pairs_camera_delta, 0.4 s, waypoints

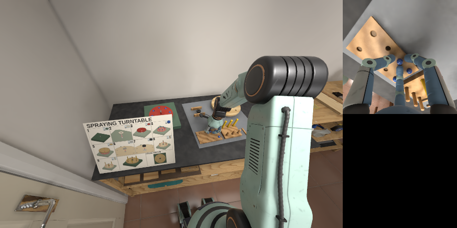R 268 115 783, 0 66 75, 85 -40 35, 24, tips 0 -20 147, 17 10 147, -17 10 147. Base. Camera 692, 0 -67 -74

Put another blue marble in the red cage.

position x=+0 y=+2 z=+2 rotation rx=+0.1 ry=+0.0 rz=+0.0 grip=-11 thumb thumb_x=+0 thumb_y=+5 thumb_z=+0 index index_x=-5 index_y=-3 index_z=+0 middle middle_x=+5 middle_y=-3 middle_z=+0 | base forward=+0 left=+0 turn_left=+0.0
